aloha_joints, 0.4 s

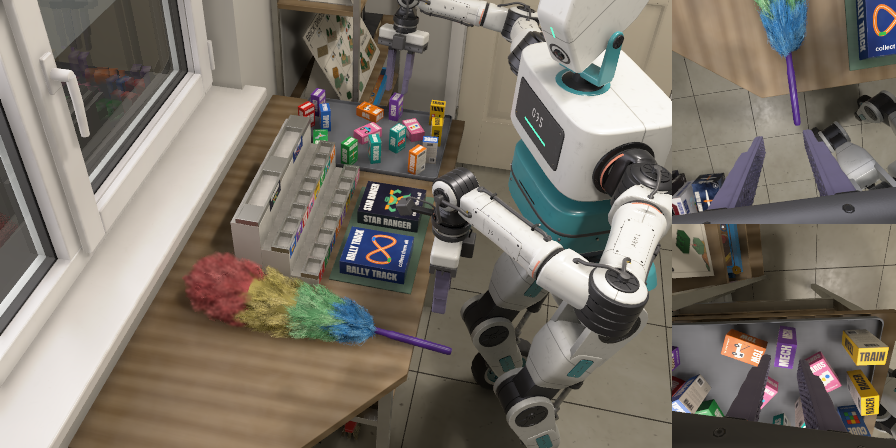R joints 126 117 -113 89 -94 96 -78, 242 -634 105, 13 16 -98, -79 61 0, 35. L joints 99 54 -89 117 98 -94 37, 397 223 198, 0 0 -100, -45 -89 0, 50. Torso joints 353. Base. Camera 784 1121 1255, -15 -72 -67, -98 21 -1
[1.729, 0.949, -1.559, 2.047, 1.718, -1.649, 0.638, 0.39, 2.193, 2.048, -1.971, 1.547, -1.645, 1.680, -1.358, 0.28, 0.353, 0.000, 0.000, 0.000]

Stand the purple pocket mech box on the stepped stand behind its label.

[1.727, 0.948, -1.560, 2.047, 1.715, -1.647, 0.638, 0.39, 2.213, 2.063, -2.081, 1.523, -1.658, 1.585, -1.382, 0.28, 0.354, 0.000, 0.000, 0.000]
